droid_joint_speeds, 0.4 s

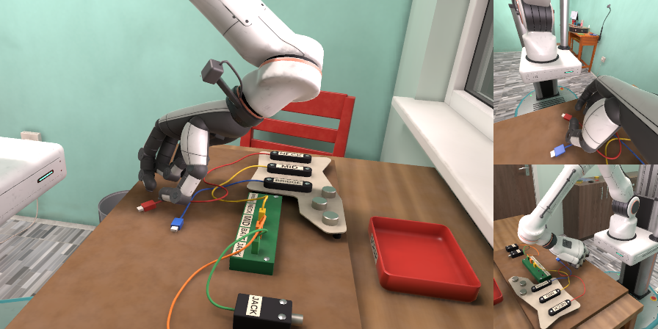R joints -5 34 97 -133 -114 89, 431 34 793, -31 -35 -88, -77 64 1, 10, tips 25 44 155, 25 89 157, 9 62 105, -14 57 94, -30 55 84. Torso joints 397. Base. Camera 645 -515 1106, -12 91 -40, 99 15 6

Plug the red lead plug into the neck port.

[0.02, 0.01, 0.01, 0.00, 0.02, 0.00, 0.93, 0.000, 0.000, 0.000, 0.000, 0.000, 0.000, 0.000, 0.000, 0.000, 0.000, 0.000, 0.000, 0.000, 0.000, 0.000, 0.000, 0.000, 0.000, 0.000]
